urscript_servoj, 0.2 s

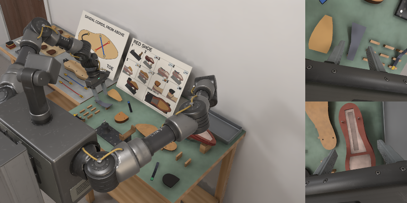R joints 97 19 -109 51 -69 33 -144, 675 -204 917, -1 34 -94, 100 2 0, 96. L joints -66 146 33 92 -30 27 64, 572 306 872, 2 -29 -96, -100 -5 0, 52. Torso joints 690. Camera -370 -816 2063, 59 48 -65, 64 -77 1
servoj([1.6999, 0.3291, -1.9106, 0.8913, -1.2011, 0.5734, -2.5060]) # right
rq_move(33) # right
servoj([-1.1444, 2.5423, 0.5677, 1.6039, -0.5320, 0.4698, 1.1156]) # left
rq_move(134) # left
set_torso([0.690])

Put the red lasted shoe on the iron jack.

servoj([1.6969, 0.3178, -1.9347, 0.8539, -1.1963, 0.6008, -2.5360]) # right
